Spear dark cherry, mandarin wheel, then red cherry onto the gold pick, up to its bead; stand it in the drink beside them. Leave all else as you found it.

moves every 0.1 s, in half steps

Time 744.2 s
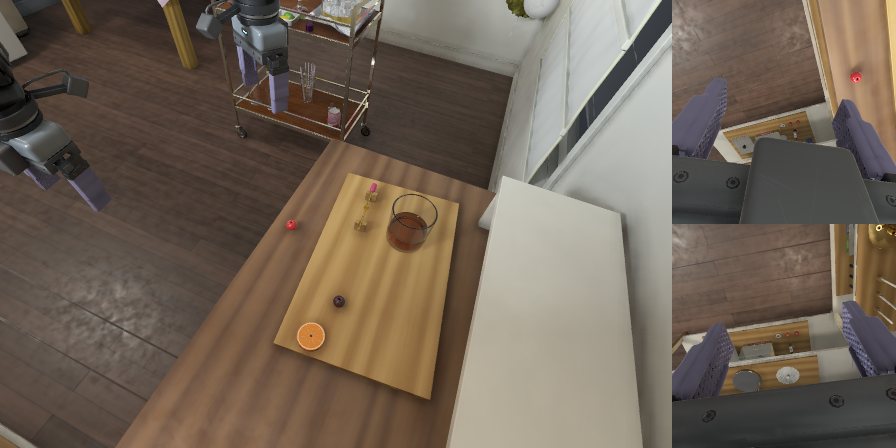C553 R406607340503600502592498461094e323554371 L473594392498600496561498420094e414554461

R500500500500500500460 L500500500500500500460
R511494499498486499460 L506498502499508498460
R530486496495462496460 L515496504498522493460
R550478491489442495500 L528492505499536489500
R563474490485428494460 L533488507500546485460
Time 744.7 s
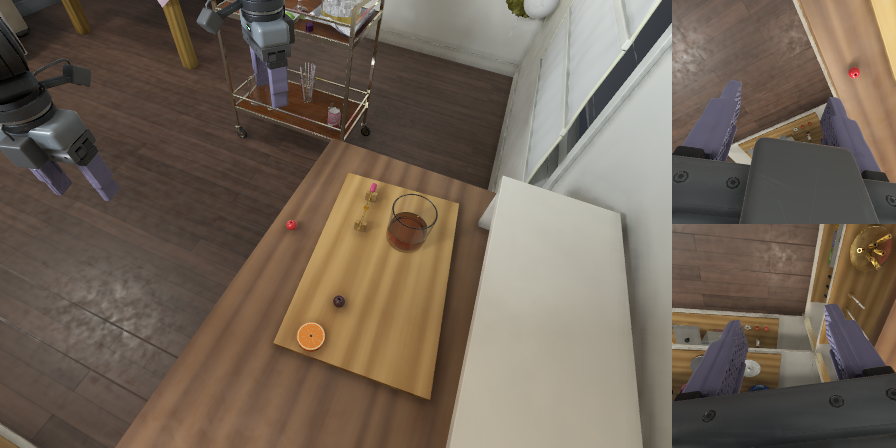C553 R414603338505600498600495494060e326555367 L478593393504600495543494410064e415554461

R567470489485420496473 L534486503498550483465
R567470489484418500500 L535484501500552484500
R568470487482420499500 L536480497502552484500
R568468487481420501500 L539476492503552482500
R567470489481420503500 L535478493505552483500
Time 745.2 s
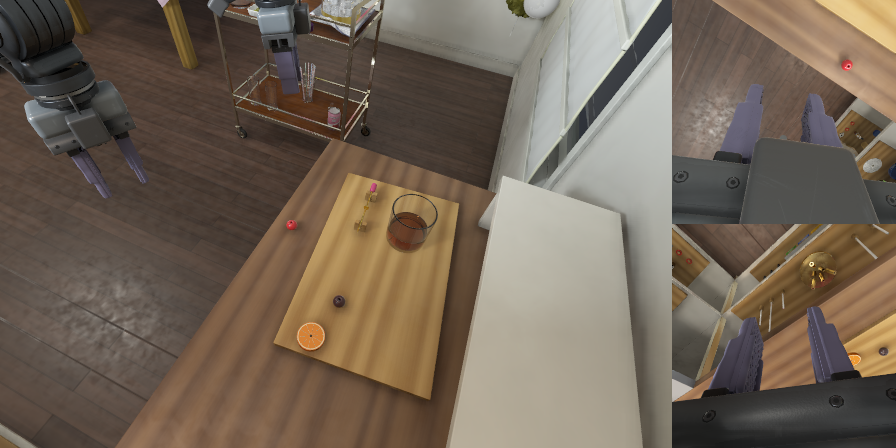C553 R432595335511598486575501567040e337557357 L487588393517598491493493401036e419553463

R569470490480420505500 L531478492505550483500
R567470489478420506500 L530478489507550481500
R567468489477420508500 L529480491507550481500
R568468487477422510500 L532478490509550482500
R569468490474422512500 L535474487512548480500
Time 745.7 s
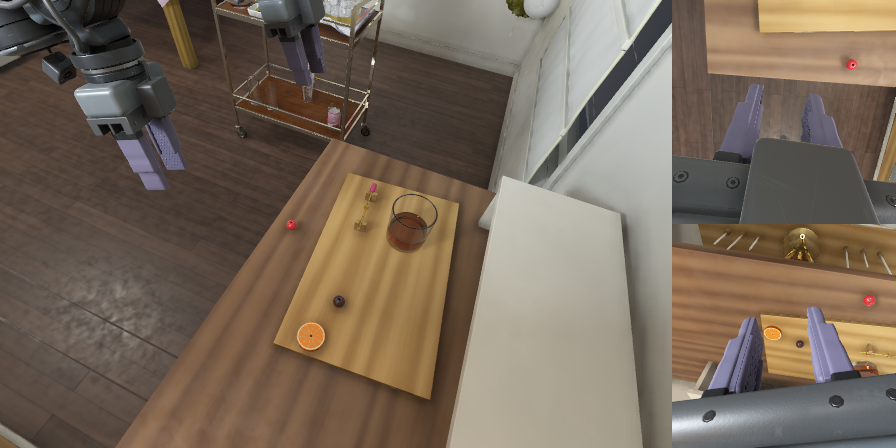C553 R451587332517595476507523597040e352556350 L496582390529595488447505415036e424552464

R567468489474422514500 L537470485512548480500
R567470489473424515500 L538468483511546482500
R567470491472424517500 L533470484513544481500
R568468487472424519500 L528476487516546479500
R567468489470426521500 L523480490516546479500
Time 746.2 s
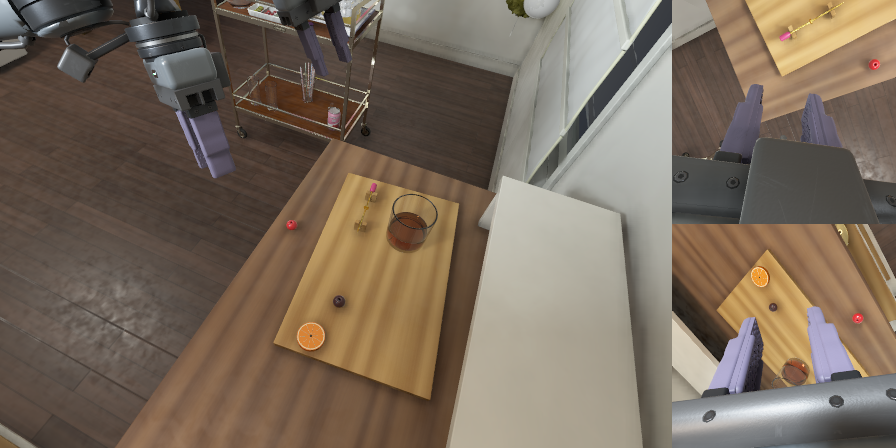C553 R470578328523591465437541566040e369551343 L505574386541590484419528449036e434548465

R567468489469426523500 L523480490518546478500
R568468487468428525500 L523480490518546478500
R569468490468428525500 L526478488520546479500
R567468491468430527500 L526476488523544477500
R567468489465430530500 L526476488523542477500
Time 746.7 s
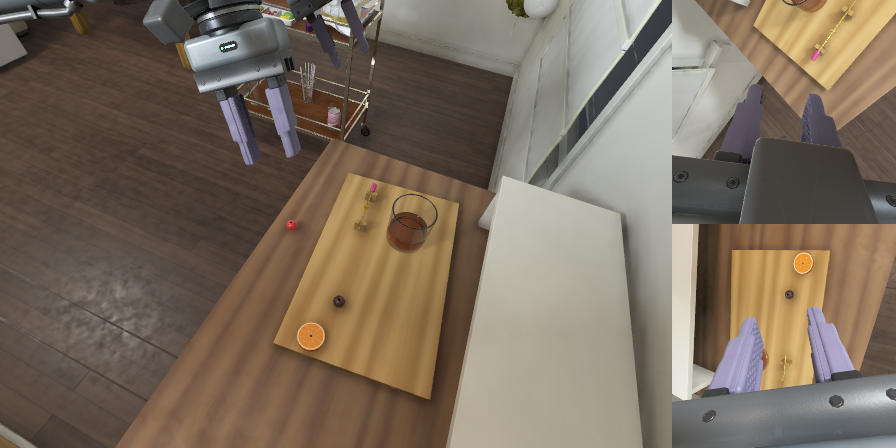C553 R489569325528585455405530497040e387541336 L512568382552583481415552494036e445542469

R565468491465434530500 L526478488522540479500
R561470490467438528500 L524478488522538481500
R550476491473450524500 L519482491517530484500
R535482493481464518500 L512488495511518489500
R519490497489480511500 L505494497506510493500
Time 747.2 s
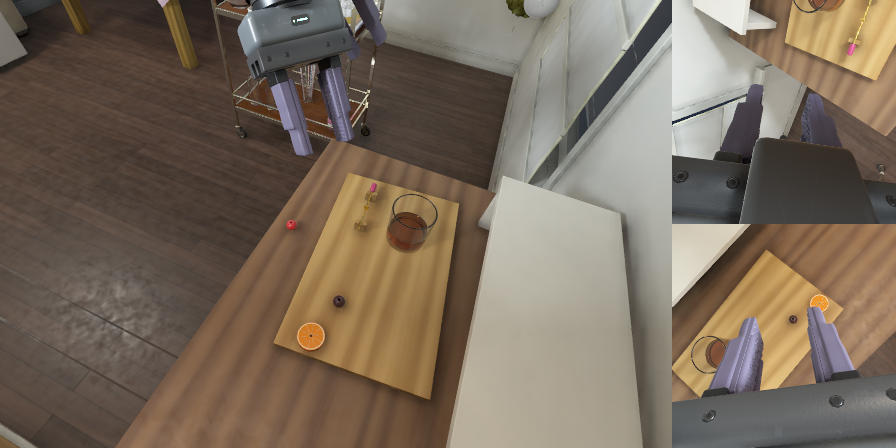C553 R502563323532579448414501448040e402526331 L517563380559578479426563525036e455534472

L502500499502504499500
L502500501
hold
hold
R500504500 L500502500
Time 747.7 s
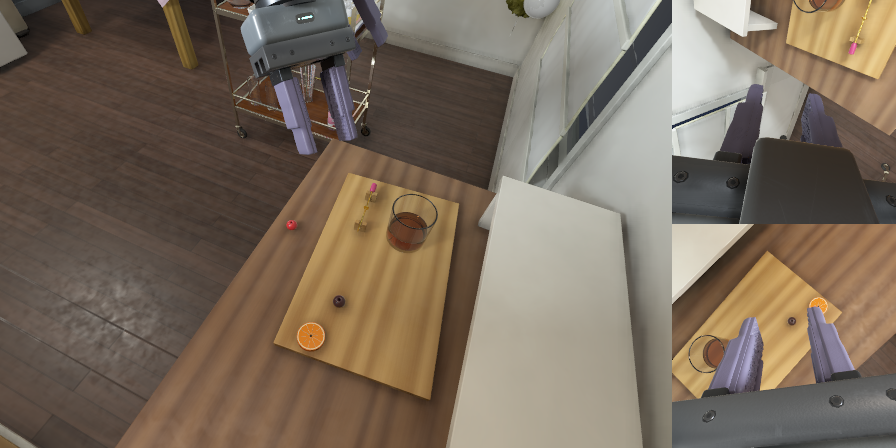C553 R502562323532579448415500447040e403525330 L517563380559578479427563526036e456534472

R500510500e498510499 L500510500e504506501
R500520500e500522500 L500520500e504516499
R500530500e500532500 L500528500e502530499
R500536500e500538500 L498536499e500538500
R500544500e499540498 L498544499e501540502
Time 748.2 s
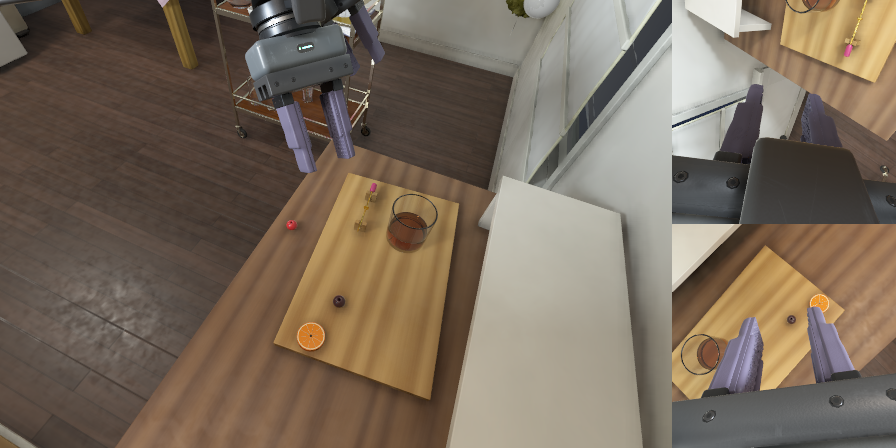C553 R503570323532579448415500447040e403532330 L517571380559578479427563526036e456539472

R500552500e499538496 L500552500e503538505
R500548500e499538498 L500548500e501538504
R500536500e500538500 L500538500e500538500
R500534500e500538500 L500536500e500540500
R500538500e500540500 L500538500e500540500
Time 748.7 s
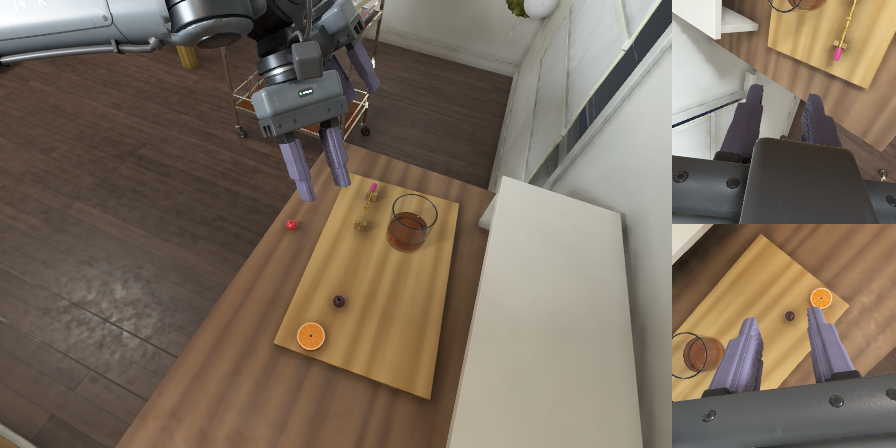C553 R503582323532579448415500447040e403542330 L517583380559578479427563526036e457550473

R499542502e500540500 L500540500e500540500
R499540502e500540500 L500538500e500540500
R500536500e500540500 L500536500e500540500
R501538498e500540500 L500540500e500540500
R500540500e500540500 L500540500e500540500
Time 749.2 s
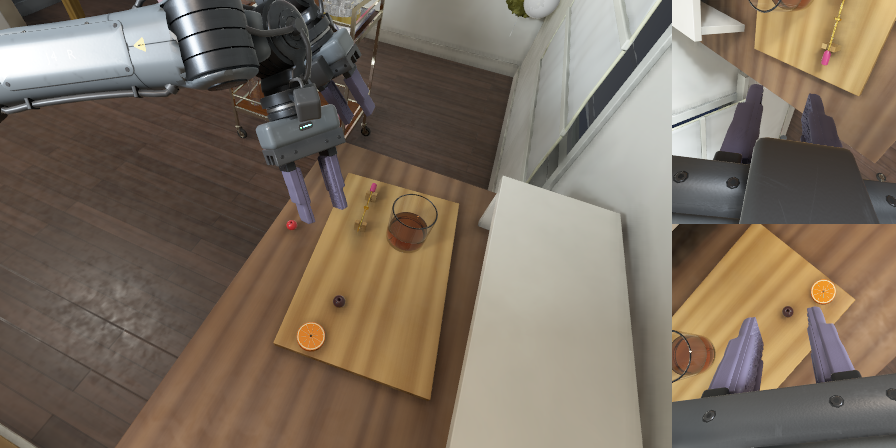C553 R502593323532579448415500447040e403553330 L517594380559578479427563526036e457561473

R500540500e500540500 L500540500e500540500
R500538500e500540500 L500538500e500540500
R500540500e500540500 L500540500e500540500
R500542500e500540500 L500540500e500540500
R500540500e500540500 L500540500e500540500
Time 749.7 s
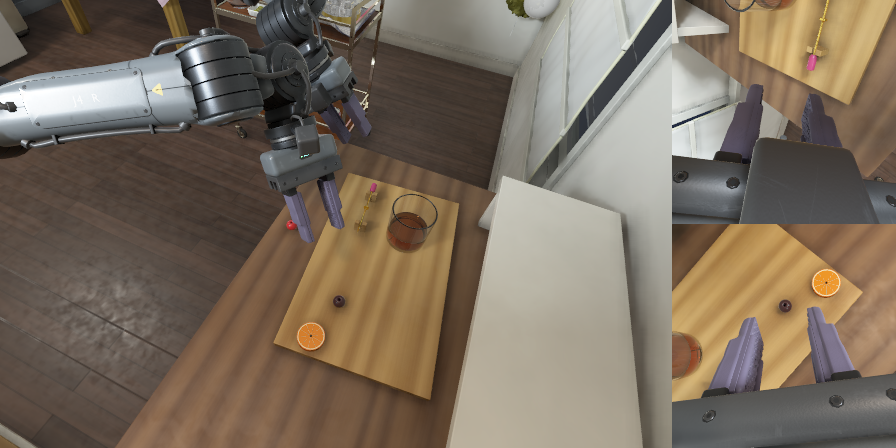C553 R502605323532579448415500447040e403564330 L517606380559578479427563526036e457572473

R500538500e500540500 L500538500e500540500
R500540500e500540500 L500540500e500540500
R500540500e500540500 L500540500e500540500
R500538500e500540500 L500538500e500540500
R500538500e500540500 L500538500e500540500
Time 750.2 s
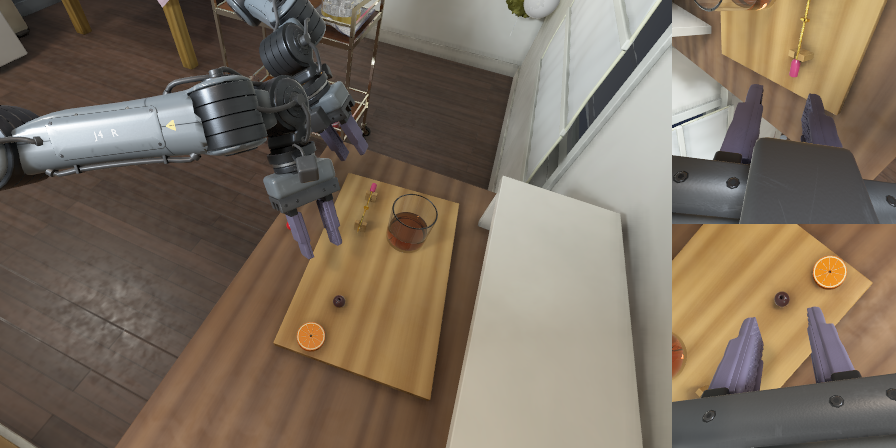C553 R502616323532579448415500447040e403576330 L517616380559578479427563526036e457583473

R500538500e500540500 L500538500e500540500
R500534500e502540501 L500534500e499542498
R500524500e501538502 L500524500e497540495
R500514500e501524502 L501516498e497524497
hold
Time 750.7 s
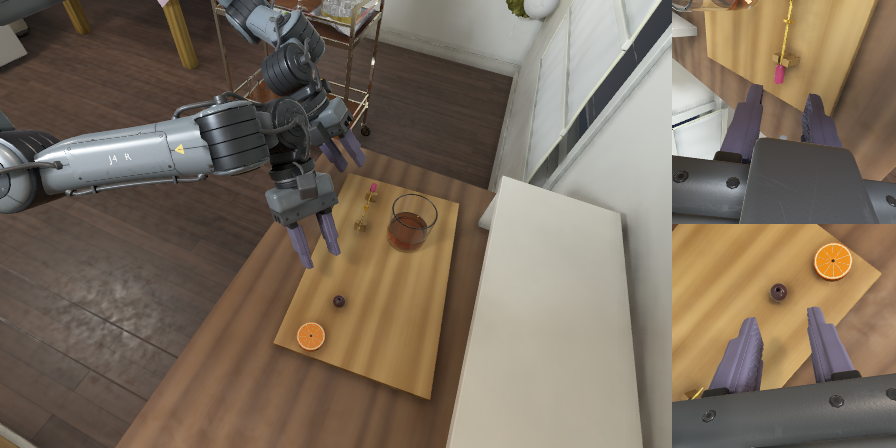C553 R502622323532579448415500447040e403585331 L517623380559578479427563526036e456593472

L500502500
hold
R500502500
hold
R503504497500498500492 L503504497500500500480
R507516481498496499500 L509516482
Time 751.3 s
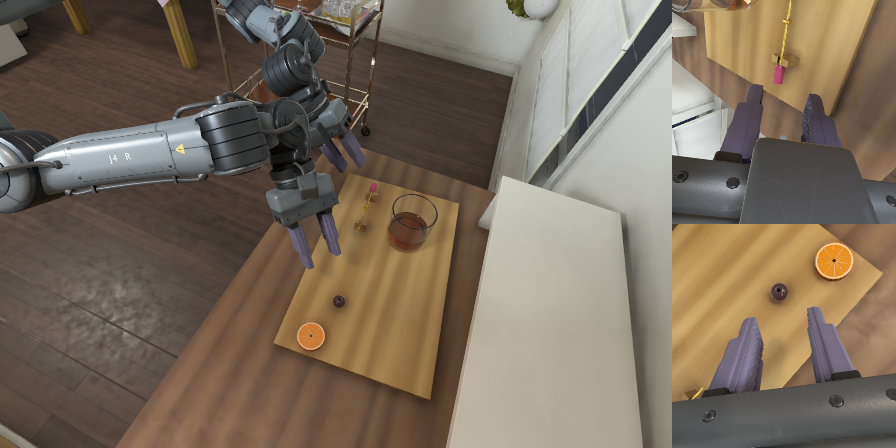C553 R503623323532579448415500447040e403585330 L517624380559578479427563526036e456593472

R515530467497496497500 L518528465500498500500
R527546462495496496500 L525538453500496500500
R535556462495494496500 L530544452500496500500
R531552469 L529542469
R523544475499498498500 L527538485
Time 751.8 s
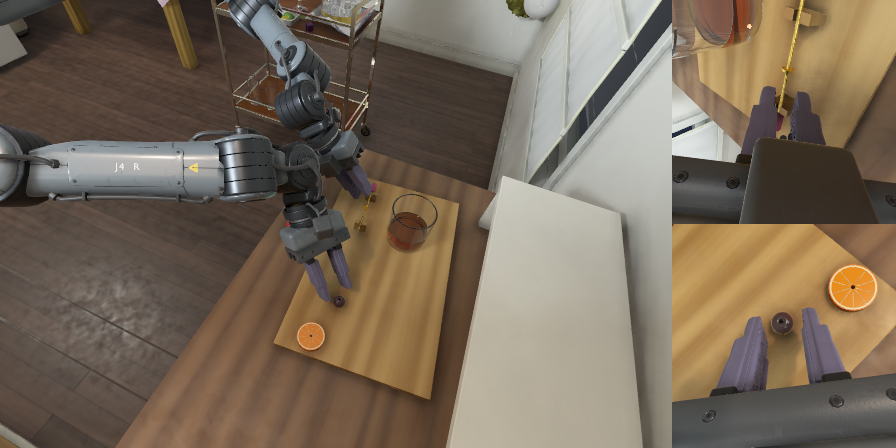C553 R510635313536576446417499444032e406577325 L524634369560578481426563525016e461586463

R516532486501498498500 L521530493
R511520491 L516520496
R505510495 L507510498
hold
R500500500
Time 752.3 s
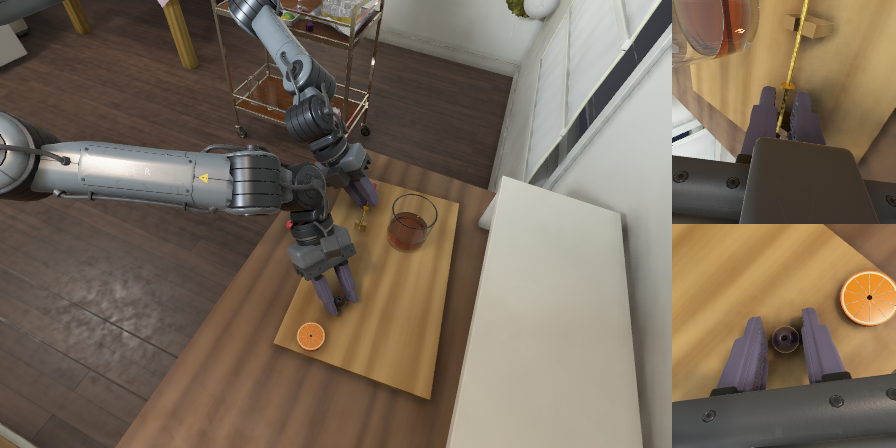C553 R512640310537576447418500443032e408576326 L528638368560578481426563525016e461584460

R500500500500500500487 L500500500500500500484
hold
R500500500
hold
hold
hold
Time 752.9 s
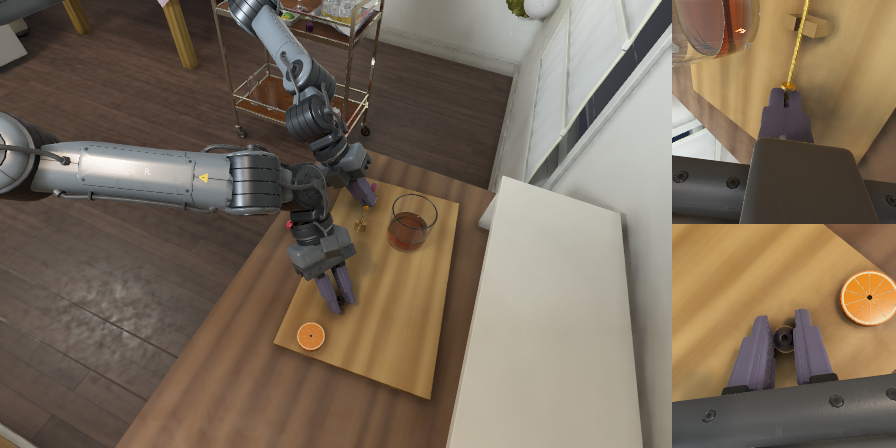C553 R512640310537576447418500443021e408576326 L528638368560578481426563525002e461584460

R500500500500500500497 L500502500
hold
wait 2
R498482499 L500480500
R498462501 L499460498498500499500
R494452507506500493500 L497450487491502502500
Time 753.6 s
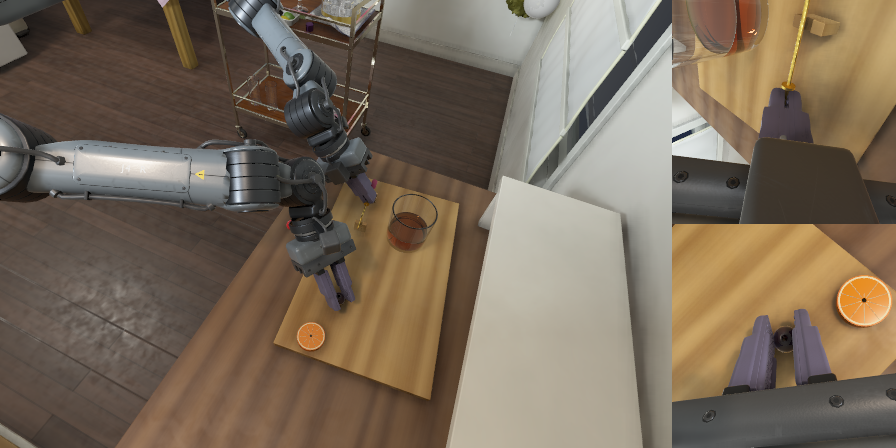C553 R512636311537576447418500443020e407575325 L527634368560578480426563524001e462584461

R489450511512500487500 L493456479486506505500
R479454515519500482500 L485472465479510509500
R478454521523502477500 L481486455472512511500
R477454523525502478500 L482492454468514512500
R479452525527500478500 L485490455468514512500
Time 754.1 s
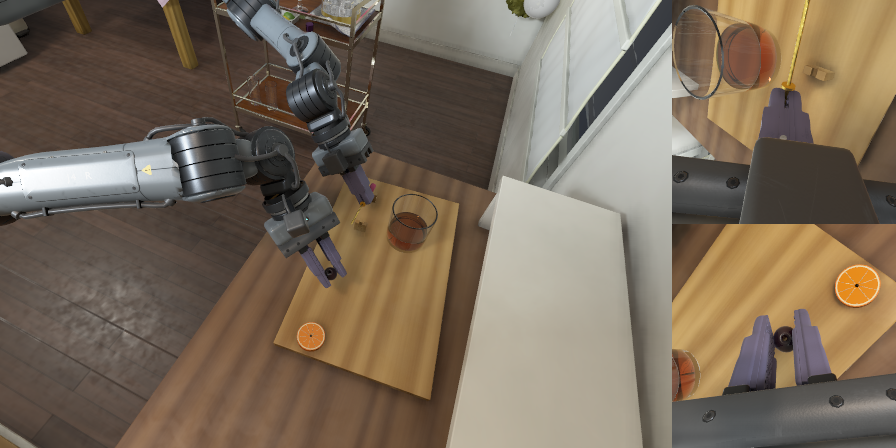C553 R507622315550577460420525446020e395582318 L524627358550576458423561518001e460587461

R481452526527500478500 L487490455470514512500
R481454524526502480500 L486490453472514513500
R482452526528502481500e473536515 L484490450472514513500
R483450531528500481500 L484488450471514515500
R483452531528500483500 L487488455471514515500
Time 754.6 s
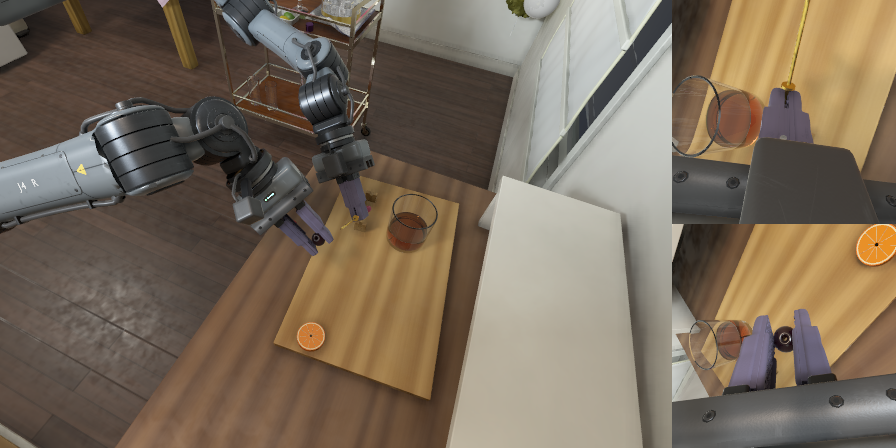C553 R502608323565573479427553457020e387591320 L519624345533566433417554512001e458588458

R488456528527500485500 L490488460473514515500
R492466523522500489500 L492490467478512513500
R494474515517500492500 L494492476483508508500
R497484512510498494500 L496496484490506506500
R498492506505500497500 L496500491495504503500
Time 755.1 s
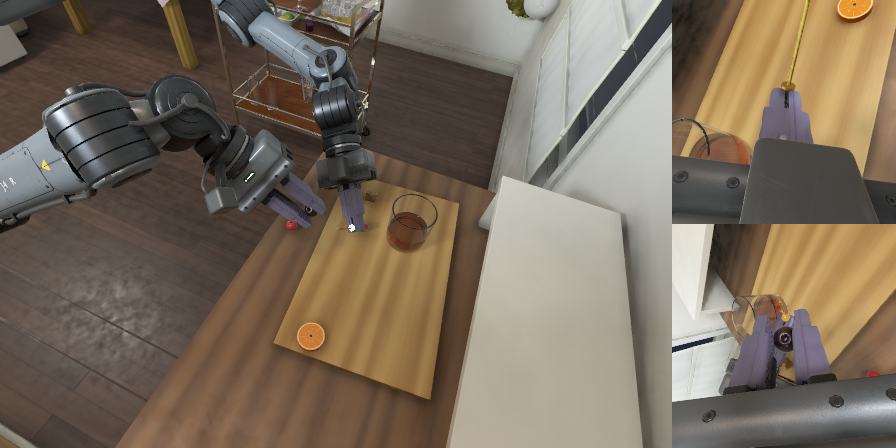C553 R499600329573568493434567468020e385595324 L517622337520555419413547511001e458586453

R499496502
hold
hold
R508504492
R517506484
